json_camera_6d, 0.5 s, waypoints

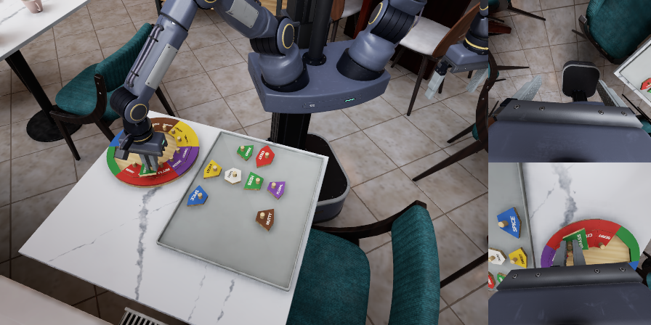R -265 8 912, 1 64 77, -99 -13 12, 11. L 527 -185 810, 0 64 77, -98 17 -14, 110. Base. Camera 1532, 0 -64 -77
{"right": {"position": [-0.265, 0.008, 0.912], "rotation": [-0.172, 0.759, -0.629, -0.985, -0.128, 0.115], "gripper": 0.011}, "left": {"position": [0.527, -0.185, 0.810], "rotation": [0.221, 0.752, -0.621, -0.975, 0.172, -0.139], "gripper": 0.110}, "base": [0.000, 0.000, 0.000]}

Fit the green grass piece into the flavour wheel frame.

{"right": {"position": [-0.355, -0.055, 0.965], "rotation": [-0.073, 0.769, -0.635, -0.997, -0.053, 0.050], "gripper": 0.007}, "left": {"position": [0.527, -0.185, 0.810], "rotation": [0.221, 0.751, -0.622, -0.975, 0.172, -0.138], "gripper": 0.110}, "base": [0.000, 0.000, 0.000]}
